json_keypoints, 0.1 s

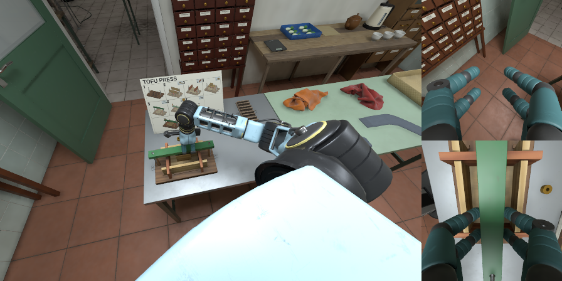R 468 -234 131, 6 10 -99, 86 -50 0, 28, tips 19 -21 131, 19 22 131, -19 22 130, -19 -22 130. L 490 450 399, 78 11 -62, 14 -99 0, 34, tips 19 25 131, 19 -25 131, -19 -25 131, -19 25 131. Base. Head -42 55. Camera 106 -48 758, 42 -38 -82, -67 -74 0
{"right": {"points": [461.3, -245.3, 249.8, 447.6, -221.9, 130.6, 488.7, -245.8, 130.6], "thumb": [18.6, -21.4, 130.6], "index": [18.6, 22.4, 131.1], "middle": [-18.6, 22.4, 130.4], "ring": [-18.6, -21.7, 130.4]}, "left": {"points": [396.3, 436.6, 473.0, 493.8, 423.1, 399.3, 486.1, 476.5, 399.1], "thumb": [18.6, 25.0, 131.3], "index": [18.6, -25.1, 131.2], "middle": [-18.6, -25.1, 131.2], "ring": [-18.6, 25.1, 131.2]}, "base": [0.0, 0.0, 0.000], "head": [-0.737, 0.965]}

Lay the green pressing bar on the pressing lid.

{"right": {"points": [460.9, -244.8, 242.9, 453.7, -225.3, 123.6, 481.9, -241.6, 123.7], "thumb": [18.6, -1.6, 122.9], "index": [18.6, -8.2, 117.1], "middle": [-18.6, -4.8, 118.7], "ring": [-18.6, 5.0, 118.8]}, "left": {"points": [396.3, 436.7, 473.0, 493.8, 423.3, 399.2, 486.2, 476.4, 399.1], "thumb": [18.6, 24.5, 131.3], "index": [18.6, -25.5, 131.4], "middle": [-18.6, -25.5, 131.4], "ring": [-18.6, 25.5, 131.4]}, "base": [0.0, -0.1, 0.000], "head": [-0.736, 0.965]}
